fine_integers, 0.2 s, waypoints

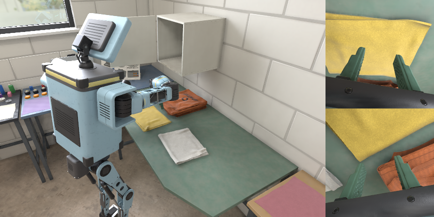R 541 -58 127, 19 -8 -98, 60 80 5, 50. L 414 100 110, 28 -10 -96, 48 87 5, 50. Base. Camera -531 -928 950, 67 53 -52, 62 -79 -1
54058,-5764,12749,9291,27828,-260,5001,41438,9965,11046,7191,27511,-406,5012,0,0,0

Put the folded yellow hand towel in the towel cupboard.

54043,-5744,12706,9291,27829,-257,5001,40123,9207,11444,5880,28505,-554,5012,8,-8,2
